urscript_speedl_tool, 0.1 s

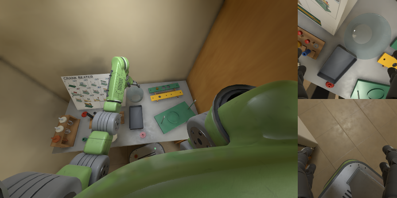R 312 1095 -168, 37 88 -29, -49 -8 -87, 126, tips 18 -74 147, 18 74 147, -18 74 147, -18 -74 147. L -155 621 421, -1 100 -2, 76 2 65, 126, tips 18 88 138, 18 -88 138, -18 -88 138, -18 88 138. Base. Head -20 60. Camera 1660, 0 87 50, 100 0 0

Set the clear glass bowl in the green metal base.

speedl(in_tool([-0.001, -0.004, 0.000, 0.00, 0.00, 0.00]), a=5) # right
rq_move(0) # right
set_thumb([0.000, 0.000, 0.000]) # right
set_index([0.000, 0.000, 0.000]) # right
set_middle([0.000, 0.000, 0.000]) # right
set_ring([0.000, 0.000, 0.000]) # right
speedl(in_tool([0.083, 0.181, 0.090, 0.01, -0.01, -0.27]), a=5) # left
rq_move(0) # left
set_thumb([0.000, 0.000, 0.000]) # left
set_index([0.000, 0.000, 0.000]) # left
set_middle([0.000, 0.000, 0.000]) # left
set_ring([0.000, 0.000, 0.000]) # left
set_base([0.000, 0.000, 0.00])
set_head([0.00, 0.00])
